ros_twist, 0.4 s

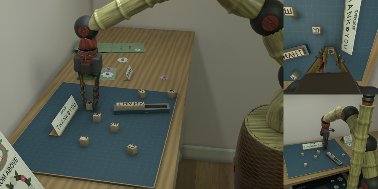R 740 5 42, 1 0 -100, 100 3 1, 23. Base. Camera 331 1352 811, 14 -87 -47, -99 -16 1

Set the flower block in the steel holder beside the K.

twist: {linear: {x: -0.091, y: -0.009, z: 0.075}, angular: {x: 0.00, y: 0.00, z: -0.60}}
gripper: {position: 0.019}
cmd_vel: {linear: {x: 0.000, y: 0.000}, angular: {z: 0.000}}
